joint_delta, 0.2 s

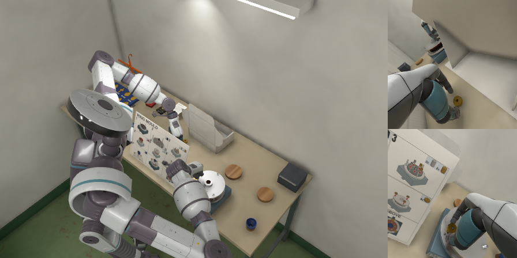R joints 83 27 -96 136 27 -81 72, 402 126 935, 0 1 -100, 77 64 1, 15, tips 21 33 153, 24 83 154, 9 55 87. L joints 99 106 -120 120 115 -37 -78, 315 476 845, 0 0 -100, -42 91 0, 25, tips 21 -26 153, 22 -89 155, 9 -54 93. Torso joints 518. Base. Camera 388 -939 2440, 2 69 -72, 100 -7 -4

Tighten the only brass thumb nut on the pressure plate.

R499499500500499499501498t487503500i512498500m500500499 L500500500500500500500501t500500500i500500500m500500500 B500500500
